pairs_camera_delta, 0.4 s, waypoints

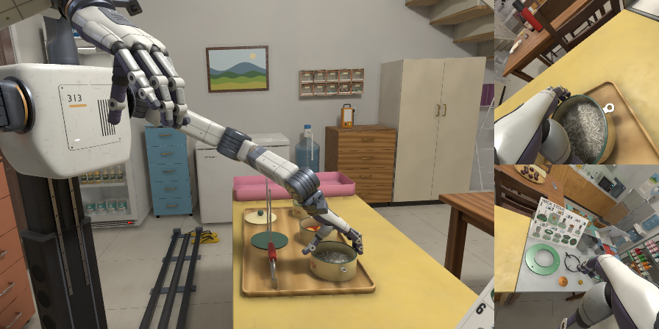R -136 -64 415, 4 97 23, 90 7 -44, 96, tips 15 -12 123, 21 106 124, 4 106 125, -13 107 122, -28 104 102. L 236 248 858, -7 97 21, -99 -3 -16, 96, tips 15 32 110, 21 -125 111, 4 -126 112, -13 -126 109, -28 -117 92. Base. Camera 503, -4 -97 -23

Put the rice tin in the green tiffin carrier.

R: position x=+0 y=+0 z=+0 | L: position x=+1 y=+8 z=+2 rotation rx=-0.1 ry=+0.3 rz=-0.1 thumb thumb_x=+0 thumb_y=-6 thumb_z=+3 index index_x=+0 index_y=+6 index_z=+5 middle middle_x=+0 middle_y=+8 middle_z=+7 ring ring_x=+0 ring_y=+8 ring_z=+6 little little_x=+0 little_y=+8 little_z=+7 | base forward=+0 left=+0 turn_left=+0.0
